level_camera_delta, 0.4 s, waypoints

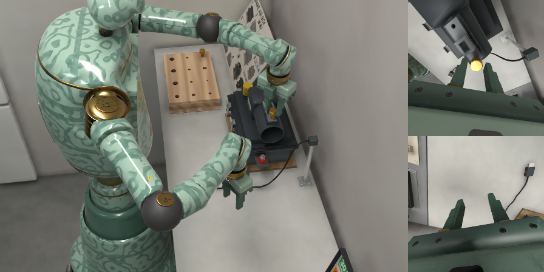R 75 1216 928, 1 100 -1, -61 1 79, 46. L 208 1120 1204, -1 100 -1, 77 1 -63, 32. Base. Camera 1397, -1 72 70, 100 1 0

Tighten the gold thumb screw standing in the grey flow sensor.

R500500500 L499500500501397501500 B500500500
